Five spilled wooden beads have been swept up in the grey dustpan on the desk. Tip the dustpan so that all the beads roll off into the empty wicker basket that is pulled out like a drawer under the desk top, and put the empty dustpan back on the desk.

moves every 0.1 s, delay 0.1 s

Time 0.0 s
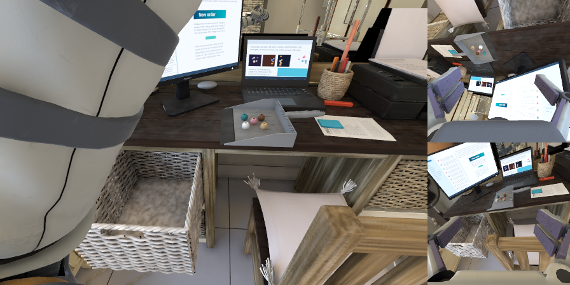C536 R562523272481529594595530510120e599519157 L463504336536578551408521532120e501479280

hold
L500500501
L501501505501500501500
L502503513502501502500e500501501
L504505522503502502500e499500502
L506507531504502503500e500500503
L510508539506502503500e501501504
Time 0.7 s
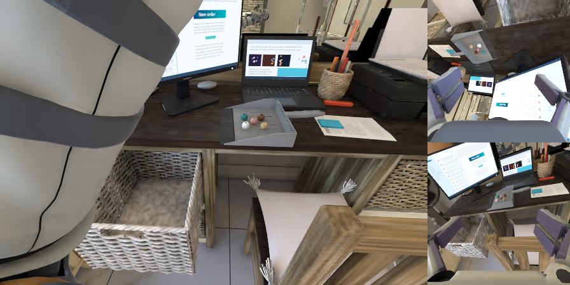C536 R562523272481529594595530510120e599519157 L464505343535578552408518534120e501479282

L516510547509502503500e502503504
L523512553510502502500e502504504
L531513557511502500500e502504504
L540515559513501497500e503504504
L549517558513499494500e504504504
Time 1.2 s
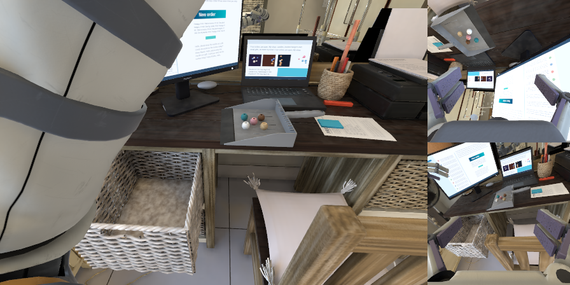C536 R562523272481529594595530510120e599519157 L475511369535571561409510540120e501480285

L558519555513498491500e505505504
L565521550511496488500e505505503
L570524541509493485500e505506503
L573526531506491482500e505505502
L574531519502489480500e505505502
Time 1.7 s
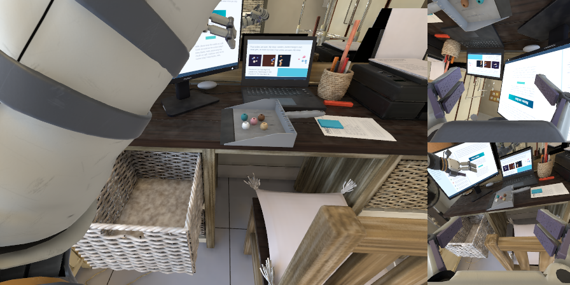C536 R562523272481529594595530510120e599519157 L503521393541554573409519537120e503483288

L571536506496486479500e505505501
L567543494490484479500e505505502
L560547482484482479500e503504503
L553550473479480480500e501504506
L546548467477478480500
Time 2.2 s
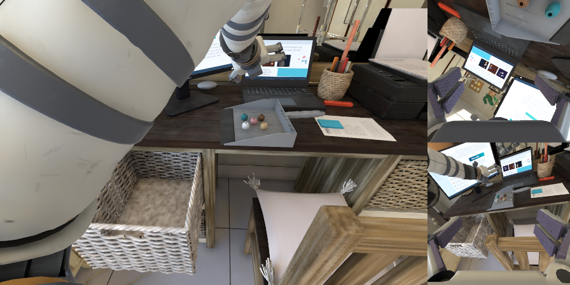C536 R562523272481529594595530510120e599519157 L538541395538548579416553509120e505486289

L538538466477477480500
L530526468479476481500e489500516
L524514473483476481500e487499518
L518502481488478482500e488500516
L514495486491479483500e489500514
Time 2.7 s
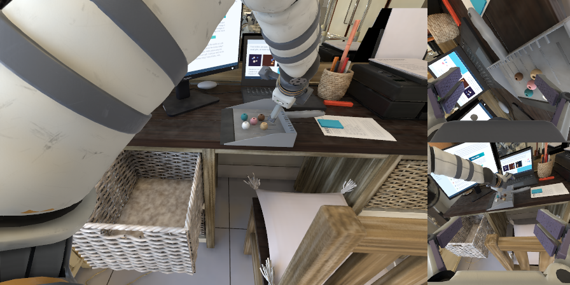C536 R562523272481529594595530510120e599519157 L558559378525566571452572451120e502487296

L510492489493481485500e491501512
L508489493495484487500e492500510
L505490495497487489500e494501508
L503491497498490491500e495501506
L502494498499493494500e497501504
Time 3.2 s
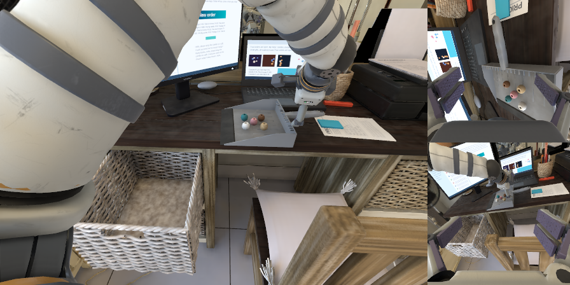C536 R562523272481529594595530510120e599519157 L562554374520567571488574434120e498487301

L502496499
L501499500500499499500
hold
hold
L503505504498499500460
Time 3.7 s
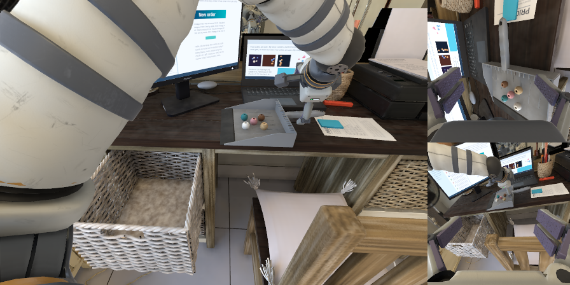C536 R562523272481529594595530510120e599519157 L563553373519567572494574433120e498487301

L507511509495497500460
L512520516491495501460
L515526521489494501500
L512529523491495500460
L508528522495497499466
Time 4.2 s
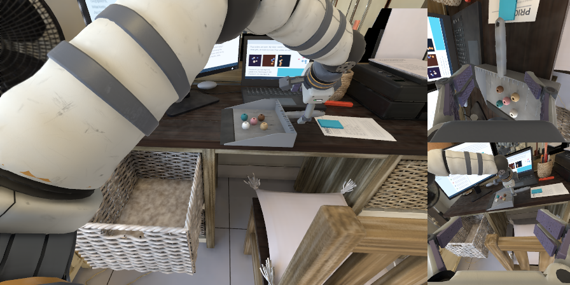C536 R562523272481529594595530510120e599519157 L567560379513575565498565424081e503500309

L505524519498499499500
L503520516
L501515513
L498511510
L494507506
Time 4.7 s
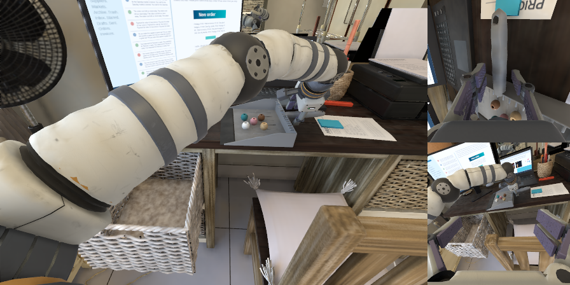C536 R562523272481529594595530510120e599519157 L569572389512579560501561420047e508519314

L491504503
hold
hold
L500500500
L500500500500500500460
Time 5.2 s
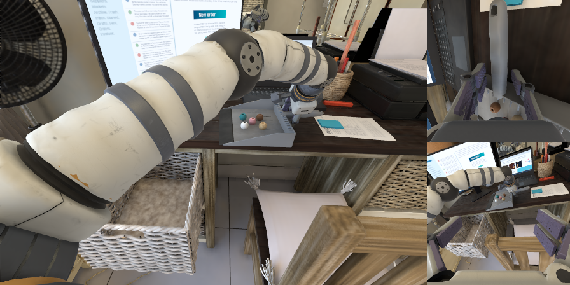C536 R562523272481529594595530510120e599519157 L566574390512578561501561421047e506516315

L500500500500500500460
L500500500500500500460
hold
L500500500500500500460
L499500500500500500470
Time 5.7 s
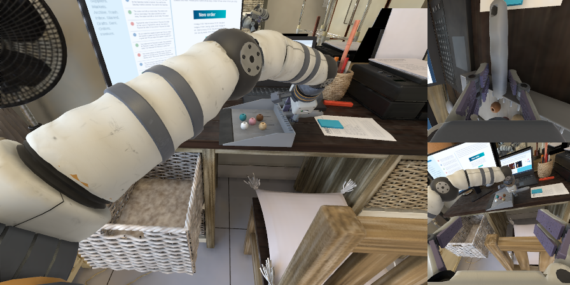C536 R562523272481529594595530510120e599519157 L566574390512578561501561421029e506516315

hold
hold
hold
hold
hold
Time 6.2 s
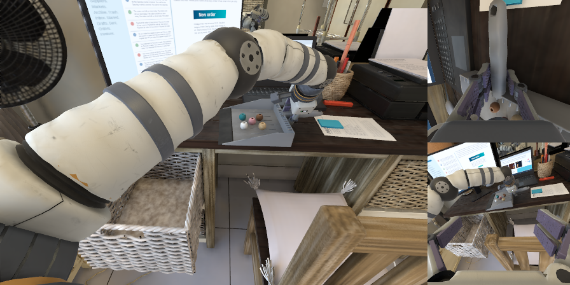C536 R562523272481529594595530510120e599519157 L566574390512579561501561421029e506516315

L501496500
L501492500500500501500
L500487500501500502500
L500484500501500503500
L500485500501500503500
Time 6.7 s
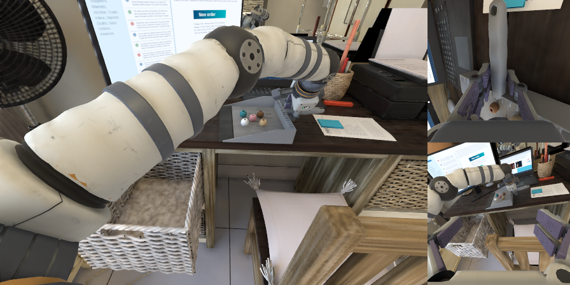C536 R562523272481529594595530510120e599519157 L566570390512579561500561421029e506515315

L501489500
L501493500
L500496499500500502500
L499499499
hold
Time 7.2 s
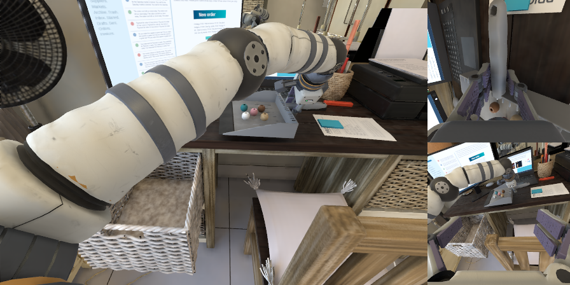C536 R562523272481529594595530510120e599519157 L567566390510579561499561421029e507516314

hold
L495498495
L491496489500500502500
L483494481
L478495473499500503500e478460495
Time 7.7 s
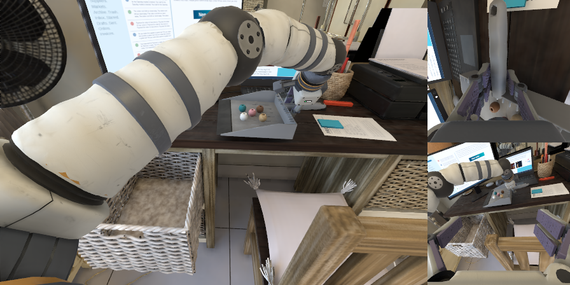C536 R562523272481529594595530510120e599519157 L563565386510578562499562422029e503506313

L470495466499500504500e474456490
L466495461498500504500
L463496458
L462500458497499504500e467473495
L462503458e448495524
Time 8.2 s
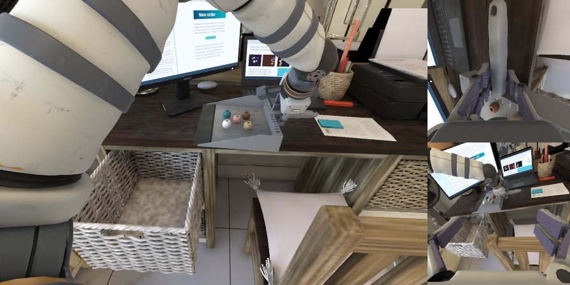C536 R562523272481529594595530510120e599519157 L548564369509579561497561421029e492488307

L463503458e439512540
L464502458e444519537
L463503458498499501500e455520527
L464508459e464521521
L465512461e472523519
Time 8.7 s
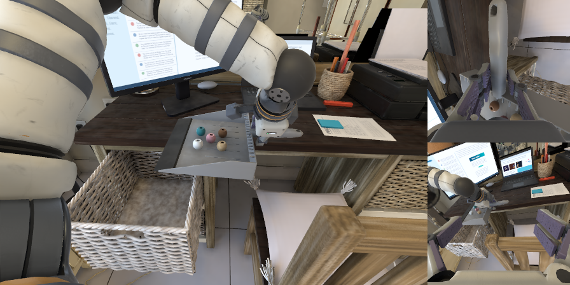C536 R562523272481529594595530510120e599519157 L527566344507580559496560420029e462493322

L469513466498500502500e480523516
L474513471e486522514
L481512479e494520511
L486510486e498518509
L492506492
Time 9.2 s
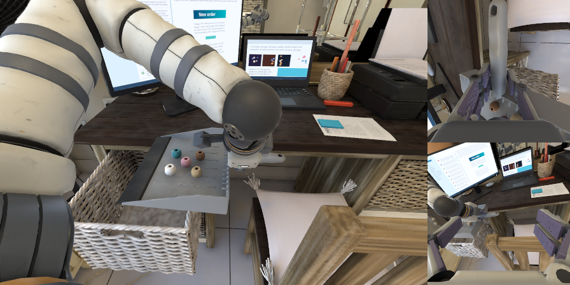C536 R562523272481529594595530510120e599519157 L515572330507581558496558419029e455503328

hold
hold
hold
L499498501499500499500
L498497501497500496500e484511504
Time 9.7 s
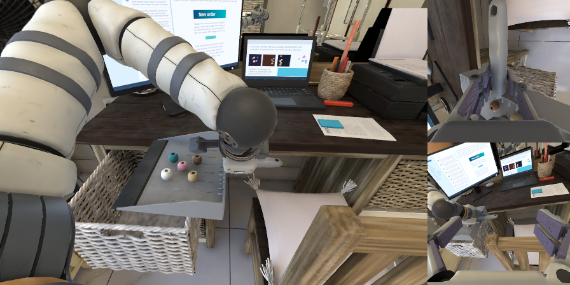C536 R562523272481529594595530510120e599519157 L514572330508582557496558418029e454505329

L497495501495500493500e474520506
L495493502494499491500e466524505
L493490504494500489500e461527501
L491489504494500489500e458528498
L490487504493500489500e458528494
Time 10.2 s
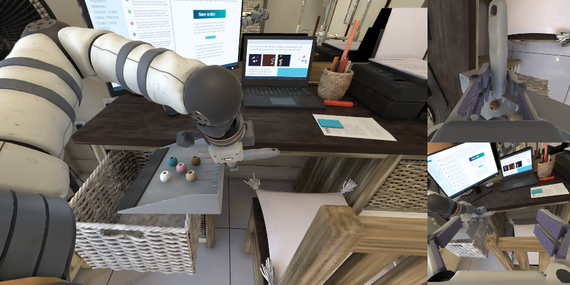C536 R562523272481529594595530510120e599519157 L512569331522584549505550413029e440515331

L488487504493501489500
L486484504494501488500
L484482504494501488500
L483479504494501488500
Re499500500 L481476504494501488500e466524475
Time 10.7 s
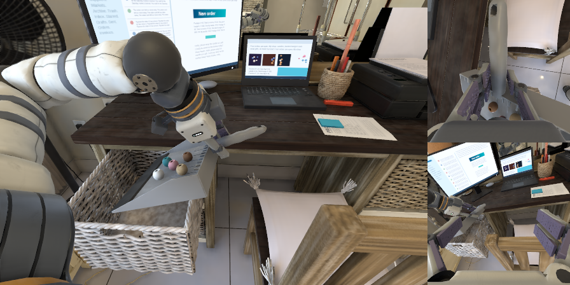C536 R561522271481529594595530510120e599519157 L505560333542582538513537408029e419529324

L480476505495502488500e468521474
L477476505496502488500e472518472
L477476505495502488500e474520472
L476478505495502488500e478519473
L475480505495502488500e480517472
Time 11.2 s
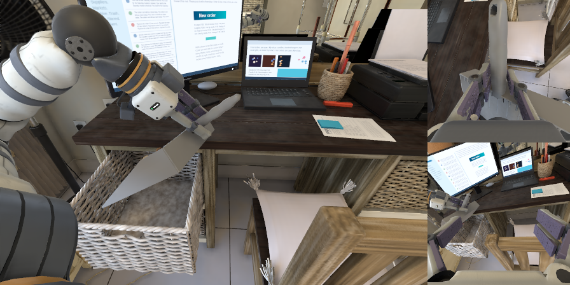C536 R562524272481529594595530510120e599520157 L492548336563572528516523404029e401544307

L474482504495502488500e483517473
L474481505496503487500e486514474
L475485505496503488500e488512476
L479488504497502491500e492508482
L485492502498501494500e494507486
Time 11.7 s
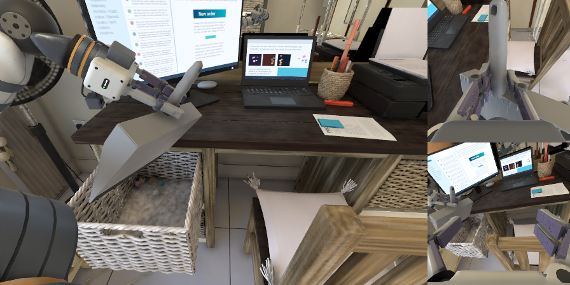C536 R562523271481529594595530510120e599519157 L480540338578559521516514402029e395550296

L493497501499500497500
hold
L500499500
hold
hold
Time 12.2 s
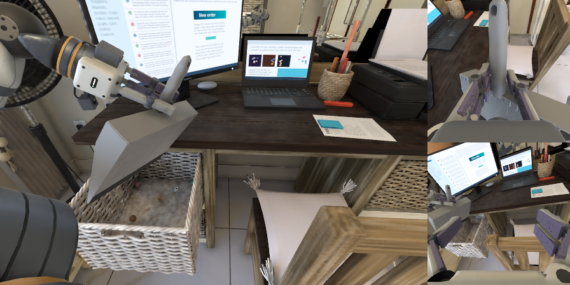C536 R562524272481529594595530510120e599520157 L477539338581556520516512402029e394552292

L500500500
L503498500500500501500
L508494498501499504500
L517489497503497508500
L527486496505496511500
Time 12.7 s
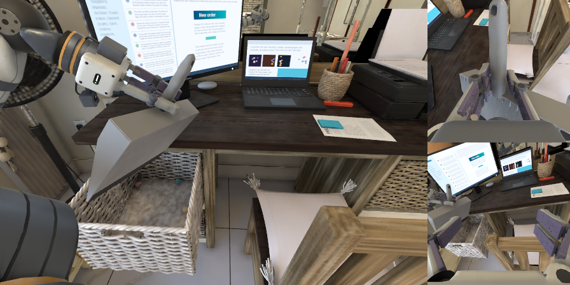C536 R562523272481529594595530510120e599520157 L481537338577560523518514403029e395548297

L535487496507496514500
L541491498508496516500
L545498503508495516500
L548505509509496516500
L549512514509496517500
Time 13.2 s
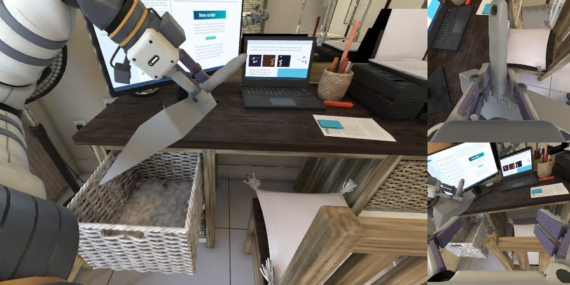C536 R562524272481529594595530510120e599520157 L499534338557574535519530407029e409533317

L549517519509497516500
L547520523508497515500
L545522527508498514500
L544523529508498513500e554497513
L542524531508498512500e551502509
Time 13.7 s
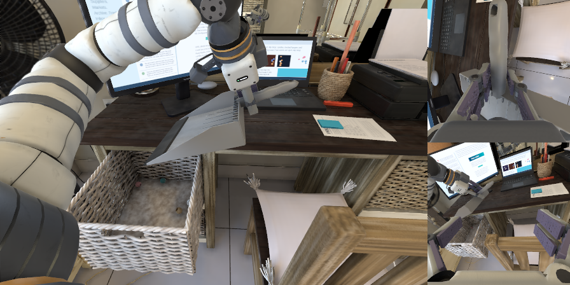C536 R562523272481529594595530510120e599519157 L526545351532581550512549413029e446523334

L541525532507499511500
L539525533507499511500
L538526535507499510500
L537525536506500509500e546507496
L536523538505500508500e546509492
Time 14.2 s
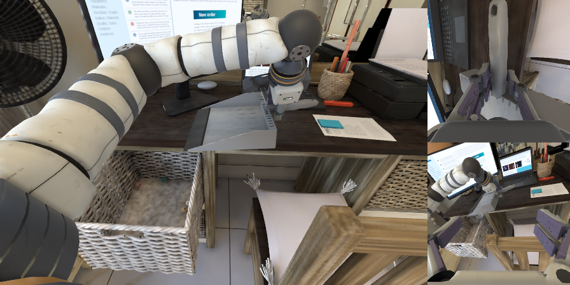C536 R562523272481529594595530510120e599519157 L546557366517580558504558419029e467523335

L536517541504500505500e545506488
L535514542e545507485
L530515537
L522519529
L513517519
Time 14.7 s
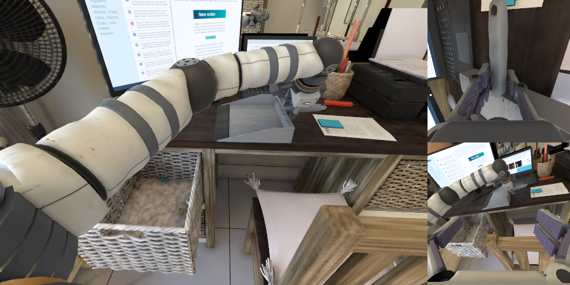C536 R562523272481529594595530510120e599519157 L564567385512579560501560420029e492527328

L504516510
L500513505
L498508503
hold
hold
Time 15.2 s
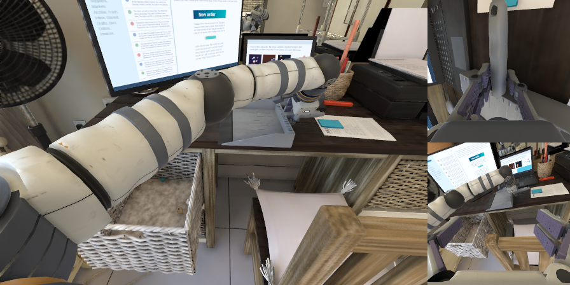C536 R562523272481529594595530510120e599519157 L566573388511579561500561421029e499531324

L499500501
hold
hold
L500500501
L500501501500500499521
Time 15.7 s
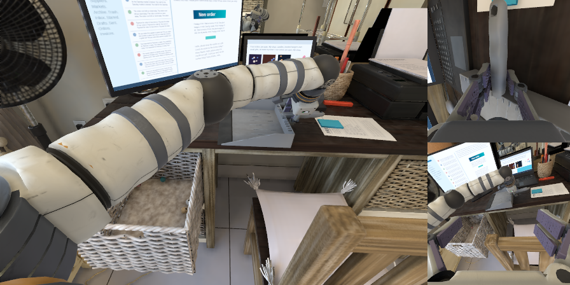C536 R562523272481529594595530510120e599519157 L566573388511579561500561421029e499531324

hold
hold
hold
hold
hold
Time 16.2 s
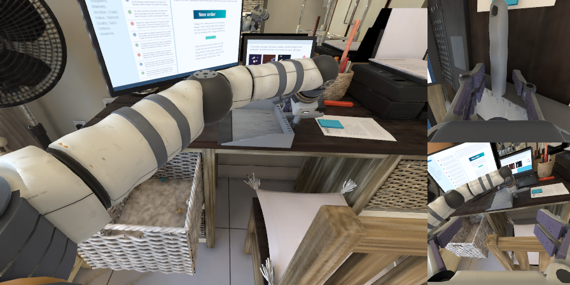C536 R562523272481529594595530510120e599519157 L566574388512579561500561421050e498531324

L502497499
L504493496
L505486491
L505478485
L503470480e497488501
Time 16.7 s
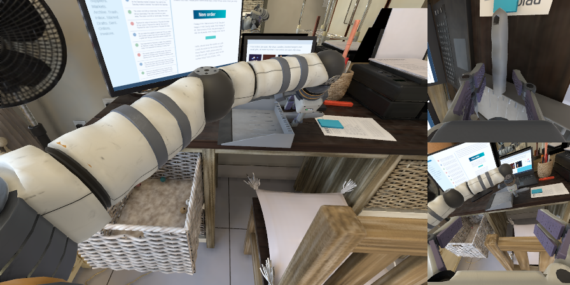C536 R562523272481529594595530510120e599519157 L567570386512579561500561421050e499530324

L501463475
L500460474
L499461475
L498469478
L498478484
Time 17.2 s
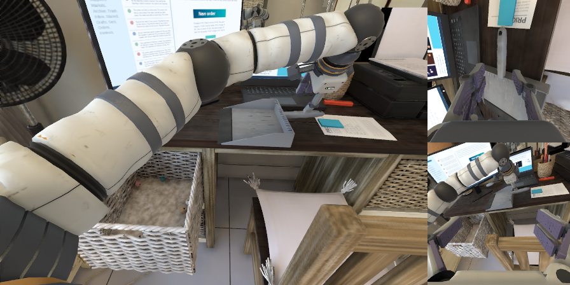C536 R561522271481529594595530510120e599519157 L568551373513578561501562421050e496520324

L499486490
hold
L501498499500500500500
L500500500
hold
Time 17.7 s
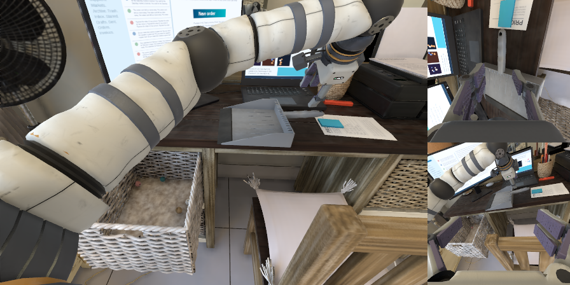C536 R561522271481529594595530510120e599519157 L567546370512578561501561421050e496516323

hold
hold
hold
hold
hold
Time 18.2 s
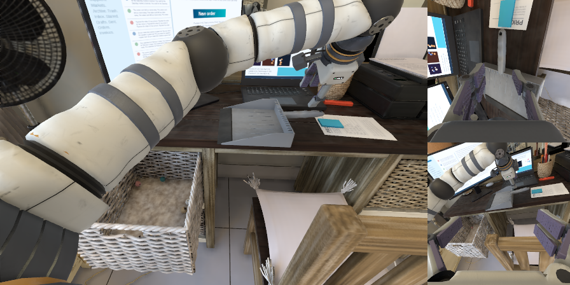C536 R561522271481529594595530510120e599519157 L567546370512578561501561421050e496516323

hold
hold
hold
hold
hold
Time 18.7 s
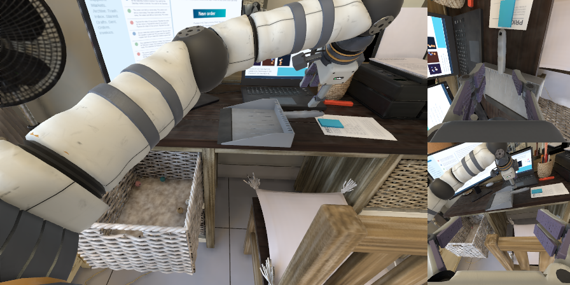C536 R561522271481529594595530510120e599519157 L567546370512578561501561421050e496516323

hold
hold
hold
hold
hold
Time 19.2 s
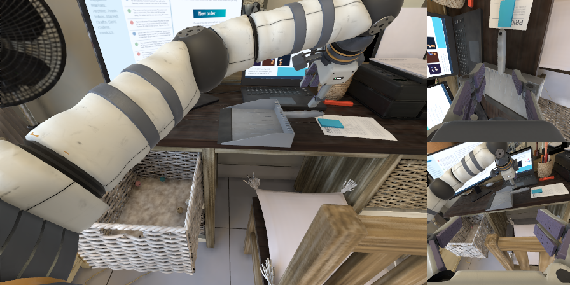C536 R561522271481529594595530510120e599519157 L567546370512578561501561421050e496516323

hold
hold
hold
hold
hold
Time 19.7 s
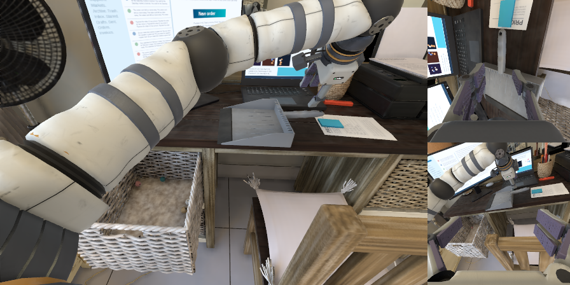C536 R561522271481529594595530510120e599519157 L567546370512578561501561421050e496516323

hold
hold
hold
hold
hold
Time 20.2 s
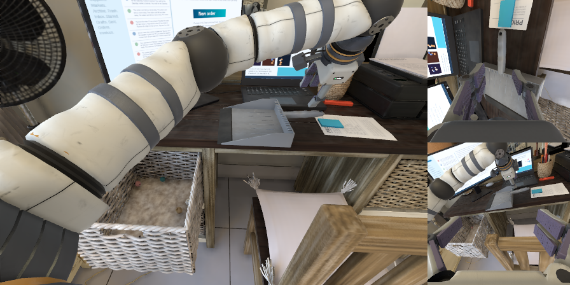C536 R561522271481529594595530510120e599519157 L567546370512578561501561421050e496516323

hold
hold
hold
hold
hold
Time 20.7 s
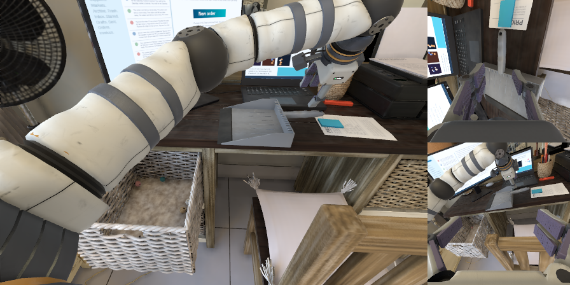C536 R561522271481529594595530510120e599519157 L567546370512578561501561421050e496516323

hold
hold
hold
hold
hold
